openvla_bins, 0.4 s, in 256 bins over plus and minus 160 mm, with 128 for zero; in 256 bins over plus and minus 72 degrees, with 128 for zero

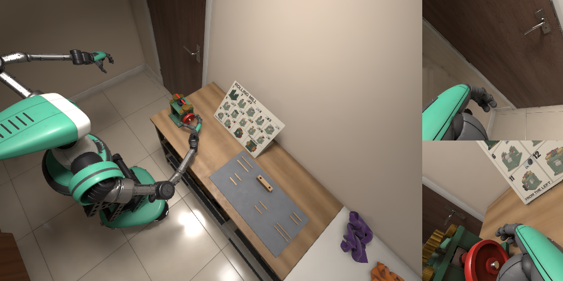R -145 -144 1334, -62 -67 40, 77 -43 48, 96, tips 15 -20 119, 21 113 120, 4 114 121, -13 114 117, -28 109 99. L -645 -464 1242, 0 28 96, -35 90 -27, 60, tips 15 -9 124, 23 -84 126, 6 -84 125, -10 -40 66, -21 -39 59. Base. Camera 1187, 7 -46 -88

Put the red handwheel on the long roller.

137 138 121 128 128 128 255 128 128 128 128 128 128 128 128 128 128 128 128 128 128 128 128 128 128 128 128 128 160 128 128 128 128 128 128 128 128 128 128 128 128 128 128 128 128 128 128
